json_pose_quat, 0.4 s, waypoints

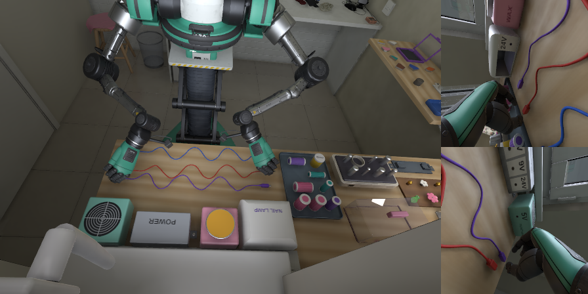R 564 -262 38, 2 -67 -75, 100 3 1, 12, tips 15 27 124, 15 66 125, 6 44 74, -10 40 66, -21 39 60. L 504 286 36, -4 67 -74, -100 -6 0, 12, tips 15 -27 124, 15 -66 125, 6 -43 74, -10 -40 66, -22 -39 60. Base. Camera 934 36 730, -59 7 -80, 0 100 9
{"right": {"position": [0.564, -0.262, 0.038], "rotation": [0.258, 0.652, 0.669, -0.247], "gripper": 0.012, "thumb": [0.015, 0.027, 0.124], "index": [0.015, 0.066, 0.125], "middle": [0.006, 0.044, 0.074], "ring": [-0.010, 0.040, 0.066], "little": [-0.021, 0.039, 0.060]}, "left": {"position": [0.504, 0.286, 0.036], "rotation": [0.245, -0.680, 0.639, 0.262], "gripper": 0.012, "thumb": [0.015, -0.027, 0.124], "index": [0.015, -0.066, 0.125], "middle": [0.006, -0.043, 0.074], "ring": [-0.010, -0.040, 0.066], "little": [-0.022, -0.039, 0.060]}, "base": [0.000, 0.000, 0.000]}

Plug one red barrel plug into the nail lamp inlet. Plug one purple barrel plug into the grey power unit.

{"right": {"position": [0.563, -0.262, 0.022], "rotation": [0.255, 0.663, 0.657, -0.254], "thumb": [0.015, 0.029, 0.124], "middle": [0.006, 0.044, 0.075]}, "left": {"position": [0.503, 0.284, 0.022], "rotation": [0.246, -0.678, 0.642, 0.261], "gripper": 0.013, "thumb": [0.015, -0.028, 0.124], "index": [0.015, -0.065, 0.125], "little": [-0.021, -0.039, 0.059]}}
